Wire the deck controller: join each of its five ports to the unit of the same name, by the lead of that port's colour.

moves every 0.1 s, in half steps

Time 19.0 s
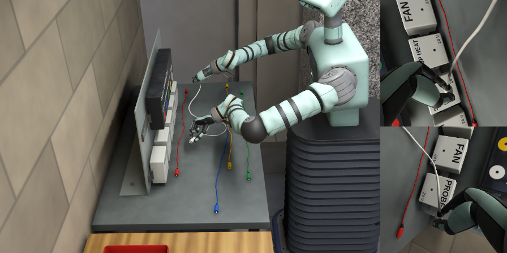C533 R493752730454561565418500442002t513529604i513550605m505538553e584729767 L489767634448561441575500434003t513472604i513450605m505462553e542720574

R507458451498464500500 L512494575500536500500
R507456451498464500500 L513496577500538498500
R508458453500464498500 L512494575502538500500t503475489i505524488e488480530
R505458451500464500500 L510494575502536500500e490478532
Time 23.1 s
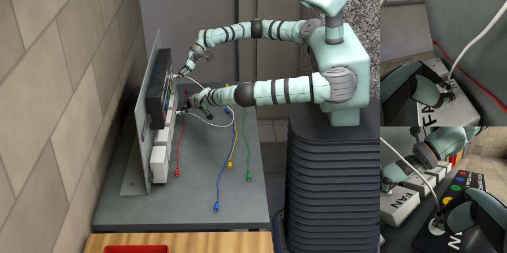C533 R475729697423563504496500400002t514530604i513550605m505538553e566707761 L474770690423563506492500400003t514471604i514451605m505462553e539707609

hold
hold
hold
R490500501 L491500495
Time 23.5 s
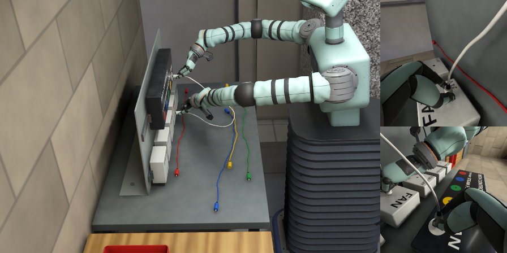C533 R475729697423563504496500400002t514530604i513550605m505538553e566707761 L474770690423563506492500400003t514471604i514451605m505462553e539707609

L489500495
R486500502 L487500496
R482500502 L483500494
R480502503 L479500493
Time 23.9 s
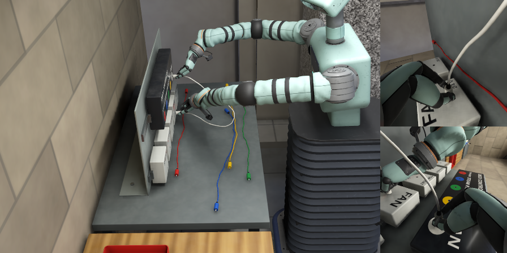C533 R474728697423563503496500400001t515530604i513550605m505538553e565707760 L474770690423563507492500400003t514471604i514451605m505462553e540707610

R476504503 L477502493
L477502493
Li505526486
Lt501473487
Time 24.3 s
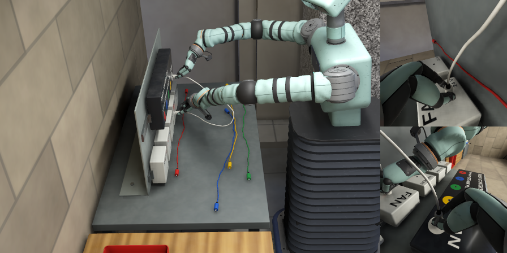C533 R473729698423563503496500400001t516530604i513550605m505538553e565707760 L472770690423563507492500400003t515471604i514450605m505462553e540707611

hold
hold
hold
R484502502
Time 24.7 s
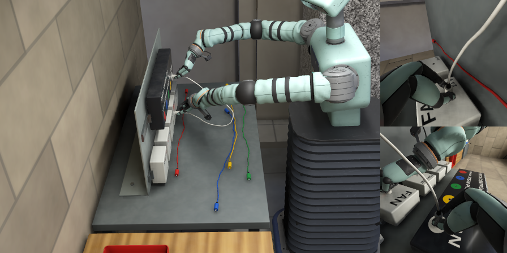C533 R473729698423563503496500400001t516530604i513550605m505538553e565707759 L472770690423563507492500400002t515471604i513450605m505462553e540707611

hold
hold
R484502504
hold
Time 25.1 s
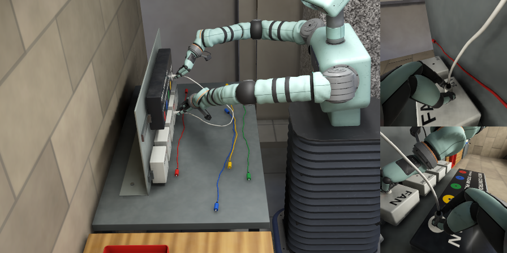C533 R473728698423563503496500400001t516530604i513550605m505538553e565707759 L472770690423563507491500400002t515471604i513450605m505462553e540707611

R482502502
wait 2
R488502502t500514495i502485495 L489500493t500486495i502515495
R492500501t499500500i500499500 L493498495500500500500t500499500i500501500
R496498499t500499500i500501500 L497498496t500501500i500499500
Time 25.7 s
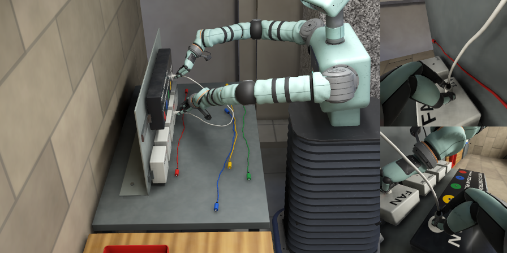C533 R473728698423563503496500400002t516529604i513551605m505538553e565707760 L472770690423563507491500400003t515471604i513449605m505462553e540707611

R502494498500500500500t500498500i500501500 L501494496t500502500i500499500
R514482496t500498500i500501500 L512482496i500499500
R526470496t500498500i500502500 L524468497t500503500i500498500
R538466497t499493500i500506500m500499503 L537462493t499509500i500492500m500501504
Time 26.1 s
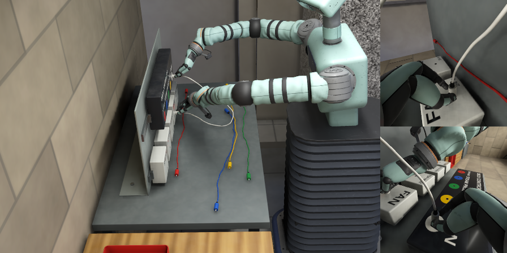C533 R474726698423564503496500400006t516527604i513553606m505538553e566705762 L474767690423563506492500400007t515474604i513447606m505462552e538704607

R546470498502504500500t498494500i500505500m500498504 L545460490t498509500m500501503e490472469
R552482497500508500500t498495500m500499507 L551462489502498500500m500501507e492472469
R559492500500508500500t498498500m500500506 L559466486502496498500t498503500m500501506e493478465
R573498502500512500500m500501505 L574462482500494498500m500500505
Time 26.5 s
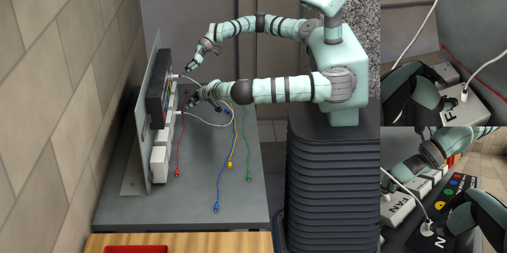C533 R484722698423563507492500400013t514521604i513558606m505536558e572701767 L483760688423563506493501400018t514482604i513440606m506463557e536699598

R587504502500516500500m500500502 L588456476500492498500m500500503
R594506507500520500500m500500502 L592454467500490498500
R591510514500524500500 L589458455501488496500
R570516525502530500500t499500500 L566466440501486496500m500500501
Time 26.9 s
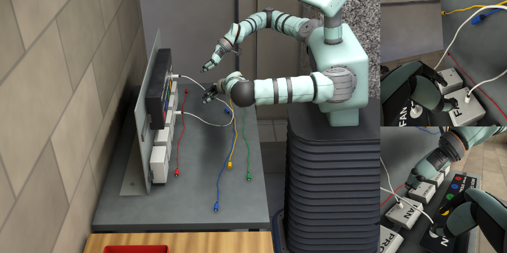C533 R505724701424563519476500403014t513520604i513558606m505536562e584700775 L504750681424565501500501400018t513482604i513439606m506464561e536695588

R547522536502536498500 L542474426501484496500e505480447
R526522543500538498500 L521482418499482494500
R511520547500538500500 L506488414499482494500
R503520548502540500500 L498492413501482494500
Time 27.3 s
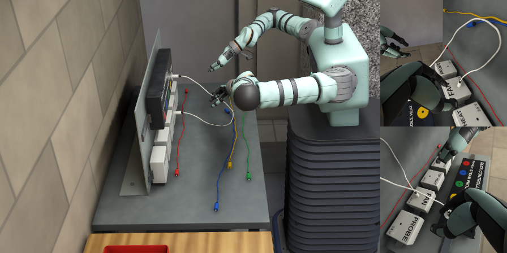C533 R512729711433563539451500413014t513520604i513558606m505536562e589701777 L510746663426567492513502401018t513482604i513439606m506464562e537691574

R497522549502540500500 L492494412501482494500
R491522550502538502500 L486496411499480496500e521486436
R487520550502538502500 L482496412499480496500e524484440
R485522553500538500500 L478498412501482496500e529486435
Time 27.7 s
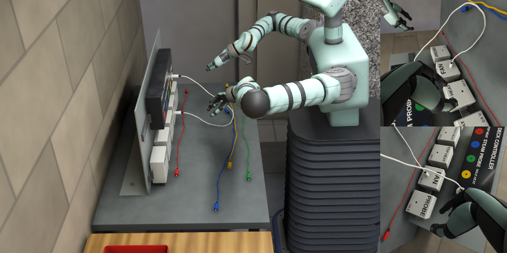C533 R510734723446562557428501431014t513520604i513558606m505536562e589705777 L507745644431570483526502404018t513482604i513439606m506464562e542688560

R481522553500538500500 L478500412501482494500
R479522551502538500500 L476500412499482496500
R479526551502538500500 L476502412499482496500
R475528552502538502500 L472504415501482496500
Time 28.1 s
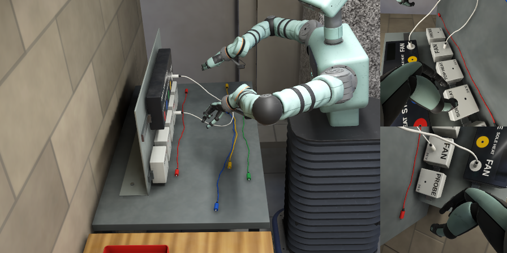C533 R506740735465562570411501455014t513520604i513558606m505536562e586711774 L501746625436572474539502408018t513482604i513439606m506464562e550686546

R471530552502540502500 L468508418501482496500
R465536551502538500500 L463516420501482496500
R456542548500536500500 L457524425501484496500e516500484
R443548542500534500500 L447536437499484496500e502508498
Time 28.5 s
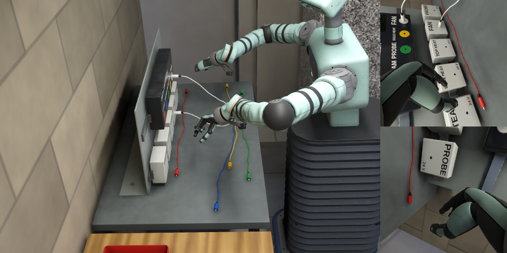C533 R498748747486562577402500482014t513520604i513558606m505536562e580718769 L493750607442575468551501414018t513482604i513439606m506464562e556686539

R434554533502530500500 L439548452499486496500
R429556526502524500500 L437556466500488498500
R432554519500520502500 L440556474500490500500
R449540513500514502500 L453542482500494500500
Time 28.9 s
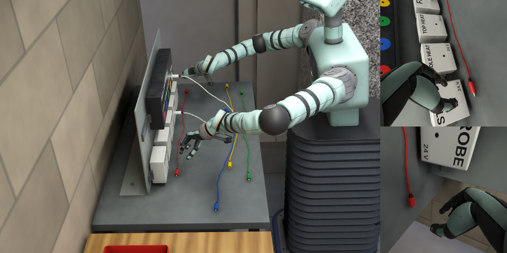C533 R484761754503561579400500503014t513520604i513558606m505536562e569725757 L479762598448576462559500419018t513482604i513439606m506464562e553693542

R467524509500508502500 L472526490500496500500
R484510504 L490510497
hold
L502498502
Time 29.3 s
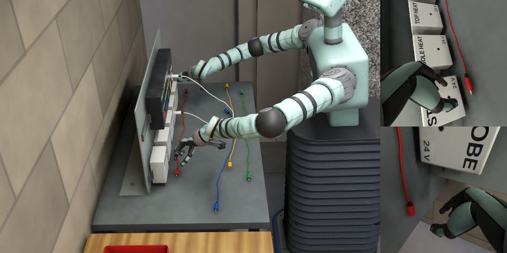C533 R479765755505561579400500507014t513520604i513558606m505536562e566726752 L475766597448576461560500420018t513482604i513439606m506464562e551696544

hold
hold
hold
R502496500 L502496502
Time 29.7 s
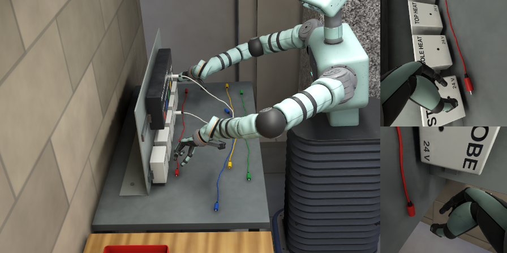C533 R479765755505561579400500506014t513520604i513558606m505536562e566726752 L475767597448576461560500420018t513482604i513439606m506464562e551696544

hold
R502496502
hold
R502496500 L502496500
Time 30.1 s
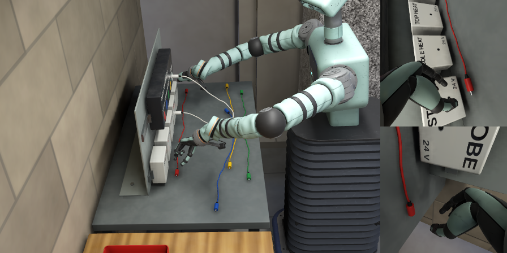C533 R479765755505561579400500506014t513520604i513558606m505536562e566726753 L475766597448576461560500420018t513482604i513439606m506464562e551696544

hold
L500502500
L496514503
L490528503
L486538504502500500500
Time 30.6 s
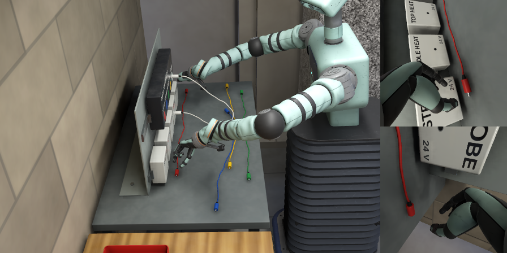C533 R479765755505561579400500506014t513520604i513558606m505536562e566726752 L473770597448576461560500420018t513482604i513439606m506464562e550699546

L488540502
L494534501500500500500
L500526500
L502522502
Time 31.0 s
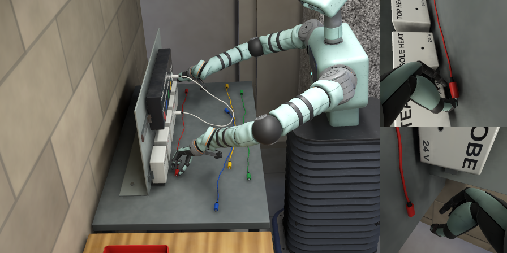C533 R479765755505561579400500506014t513520604i513558606m505536562e566726753 L471778598449577462560500420018t513482604i513439606m506464562e549705548

L508514501
L518504500e500502498
L526498498
L530498498
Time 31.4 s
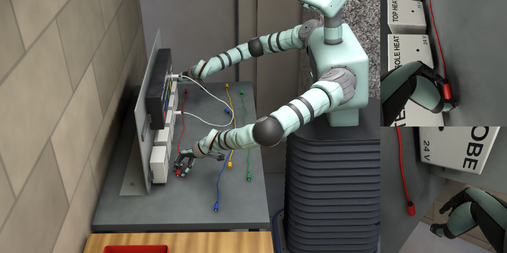C533 R479765755505561579400500506014t513520604i513558606m505536562e566726753 L474781598449577462560500420019t512482604i513439606m506464562e550706547

L530498498
L528498498
L520488497
L508472499
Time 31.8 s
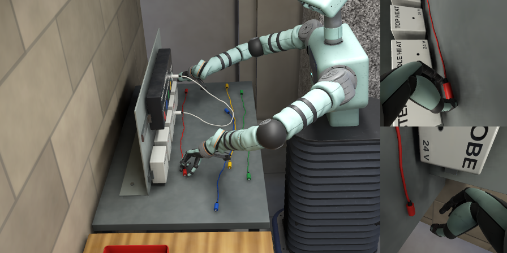C533 R479765755505561579400500506014t513520604i513558606m505536562e566726753 L480780597449577462560500420019t512482604i513439606m506464562e552706544

L498462502498492500500
L496462503494478503500
L499470506492468503500
L499476506492464503500
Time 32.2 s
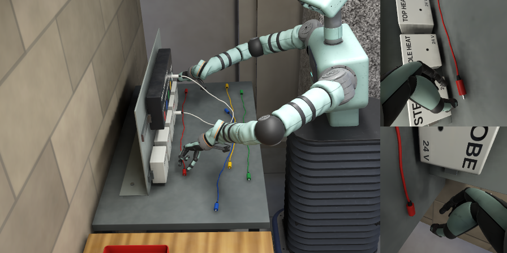C533 R479765755505561579400500506014t513520604i513558606m505536562e566726753 L479773598454575452571499429019t513482604i513439606m506464562e550704546

L499480506493464505500e475508540
L499482506491462505500e474510546
L499484506491462505500e474514548
L499484506491462505500
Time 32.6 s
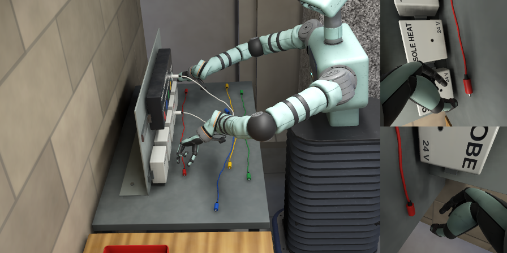C533 R479765755505561579400500506014t513520604i513558606m505536562e566726753 L479769598467570437588498452019t513482604i513439606m506464562e545706555

L499484506490464503500
L499484506492464503500
L499486504493464505500
L498486502491466505500
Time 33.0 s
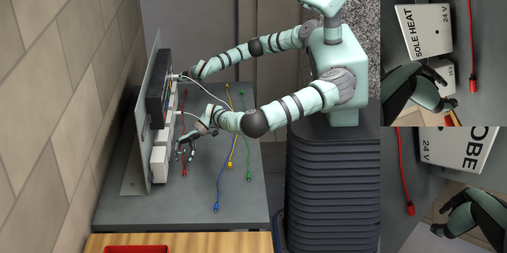C533 R479765755505561579400500506014t513520604i513558606m505536562e566726753 L478767599485565426598498478019t513482604i513439606m506464562e541709565

L498488502492472503500
L500490502494480503500
L502492502496488503500
hold
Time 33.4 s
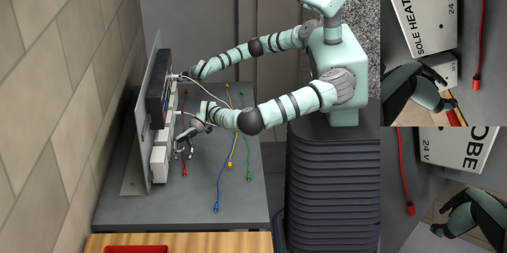C533 R479765755505561579400500506014t513520604i513558606m505536562e566726753 L478765600496562422600499494019t513482604i513439606m506464562e540712572

hold
hold
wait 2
L503498495
hold
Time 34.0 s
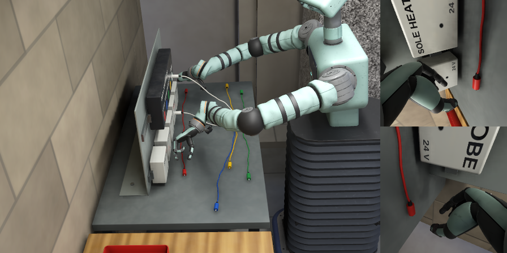C533 R479765755505561579400500506014t513520604i513558606m505536562e566726753 L478765599496562421600500495019t513482604i513439606m506464562e540712572

L502496498
L502496500
hold
R502498500 L502500500t500498500i500503500
R502512500 L502512498500496500500t500494499i500507499
